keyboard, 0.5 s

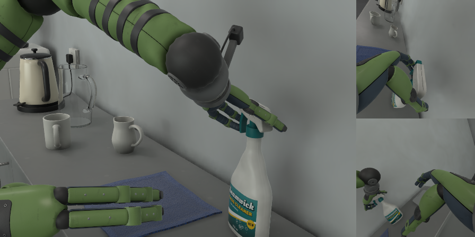R -83 228 411, 51 37 78, 86 -25 -45, 118, tips 15 -28 141, 23 110 144, 6 110 144. L 152 228 717, 77 58 28, 47 -22 -85, 100, tips 15 16 143, 23 -99 144, 6 -99 144. Camera 457, 0 29 96, 100 -1 0

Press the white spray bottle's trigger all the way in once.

L> d3 f2 s7 k2 l1 x13 thumb 0 -5 -1 index 0 10 0 middle 0 6 1
